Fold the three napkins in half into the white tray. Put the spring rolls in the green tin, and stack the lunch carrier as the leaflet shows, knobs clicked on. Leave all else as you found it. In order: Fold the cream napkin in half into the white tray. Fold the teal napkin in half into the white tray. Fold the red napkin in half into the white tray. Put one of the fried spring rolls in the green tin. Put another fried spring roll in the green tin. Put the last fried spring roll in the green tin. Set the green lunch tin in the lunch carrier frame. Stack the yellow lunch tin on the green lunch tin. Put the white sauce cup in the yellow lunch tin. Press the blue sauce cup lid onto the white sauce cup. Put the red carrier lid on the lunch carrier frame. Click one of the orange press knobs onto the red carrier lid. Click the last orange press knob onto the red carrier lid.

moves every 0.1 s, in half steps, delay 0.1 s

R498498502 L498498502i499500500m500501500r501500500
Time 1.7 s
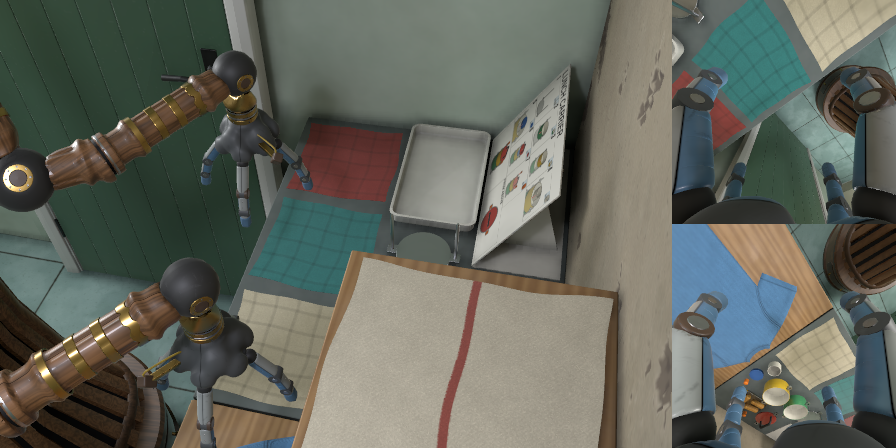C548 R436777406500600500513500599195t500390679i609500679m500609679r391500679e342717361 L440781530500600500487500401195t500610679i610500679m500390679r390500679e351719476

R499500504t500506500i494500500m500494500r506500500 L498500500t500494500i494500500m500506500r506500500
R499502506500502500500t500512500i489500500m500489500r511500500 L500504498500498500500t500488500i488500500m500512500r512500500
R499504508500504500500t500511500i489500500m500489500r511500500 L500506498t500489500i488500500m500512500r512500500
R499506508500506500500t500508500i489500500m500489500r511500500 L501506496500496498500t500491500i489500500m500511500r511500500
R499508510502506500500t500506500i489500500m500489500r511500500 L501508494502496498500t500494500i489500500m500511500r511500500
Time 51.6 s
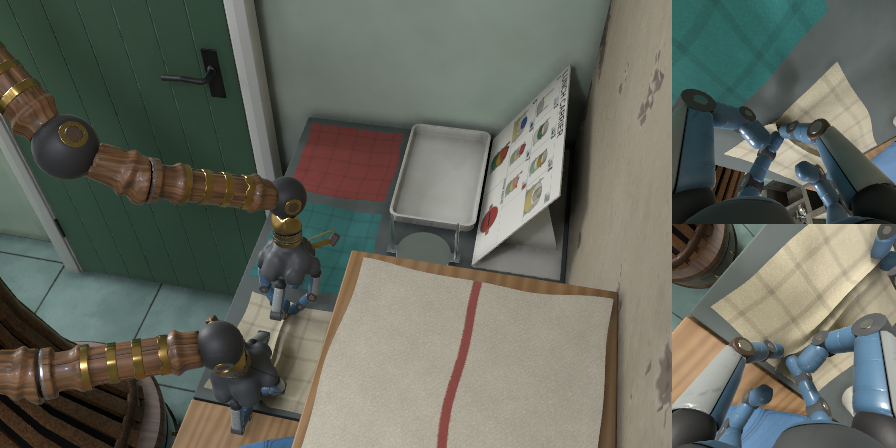C548 R440832435507597524597499475010t500486676i534500632m501516678r466500632e335739398 L455832483494597475597500475000t500504675i534500632m500486678r466500632e373708483

Rm494506504
Rt500502498m494507504
Rm494509504
Rt500501499m495511505
Rt500499501m495512505
Rm496514505
Rt500499501m497514505
Rt500514496m499508503 Lm500512494
Rt500515495m500488495
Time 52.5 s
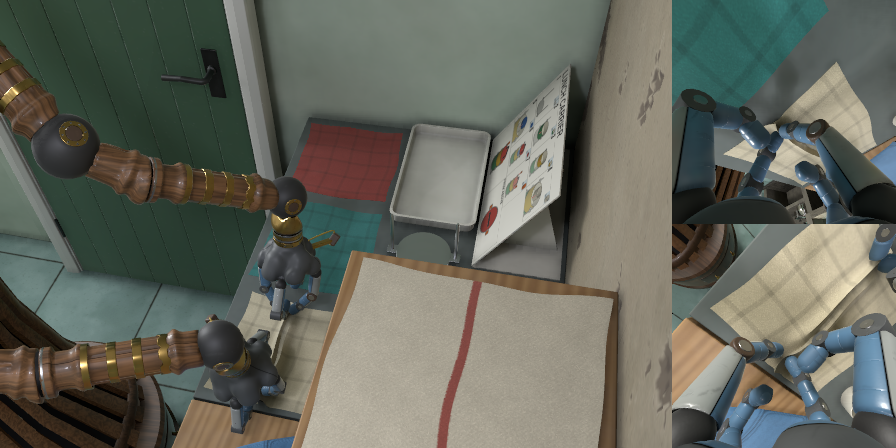C548 R440832436507597525597499475011t500486677i534500632m499517678r466500632e335739398 L455832483494597475597500475000t500504675i534500632m500486678r466500632e373708483

Rt500514494
hold
Rm499490495
Rm499489495
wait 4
R494500503m500489494 L496500503
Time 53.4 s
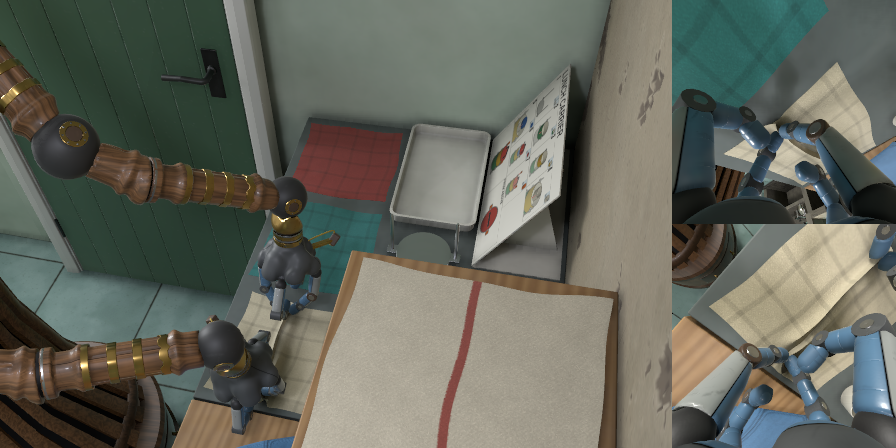C548 R440832435508597525597499475000t500496675i534500632m500515678r466500632e335739398 L455832483493597475597500475000t500504675i534500632m500486678r466500632e373708483

R494494503 L496496503
R496486503e509494491 L498488502
R496480503 L498480502m500512494
R498478500 L496476501
R496478503 L496478503
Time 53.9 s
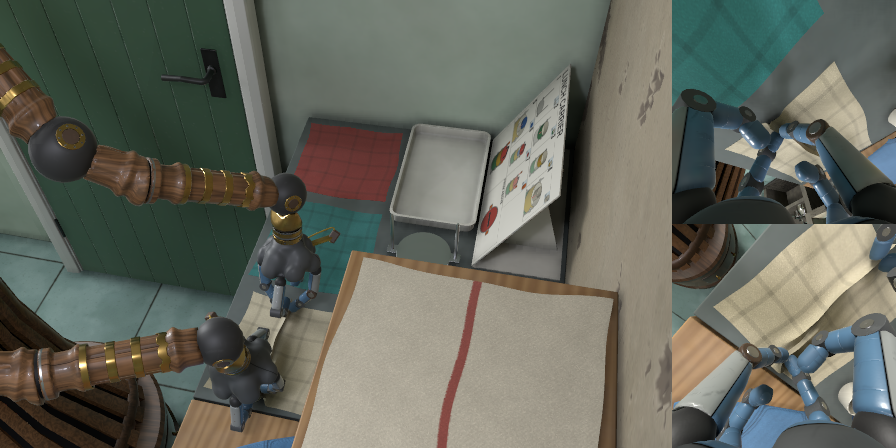C548 R440829436507597525597499475000t500496675i534500632m500515678r466500632e334739397 L455829483494597475597500475000t500504675i534500632m500486678r466500632e372707481

R498482502 L498482502
R498488502 L498486502
R498492500
R498496500
L498498502
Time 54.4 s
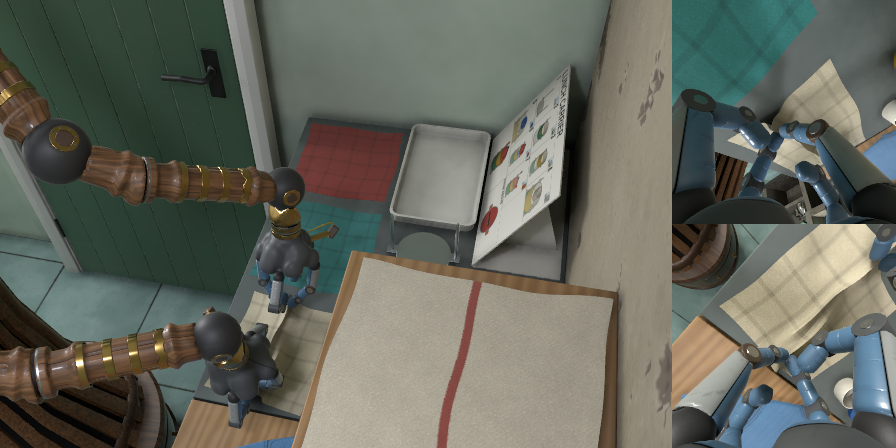C548 R440826436507597525597499475000t500496675i534500632m500515678r466500632e334739397 L455826483494597475597500475000t500504675i534500632m500487678r466500632e371706479

hold
hold
hold
hold
hold
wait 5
